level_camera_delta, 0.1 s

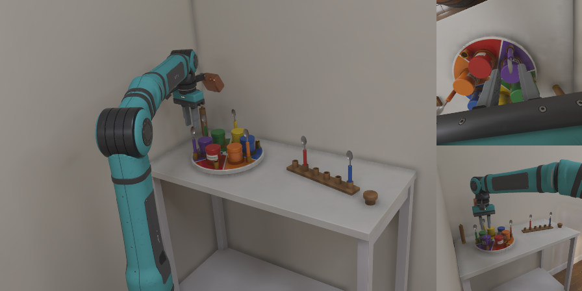R -165 667 1645, 0 100 0, -74 0 67, 28. Base. Camera 1690, -5 42 91, 99 11 0

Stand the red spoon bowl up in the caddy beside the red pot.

R536479486500489500500 B500500500
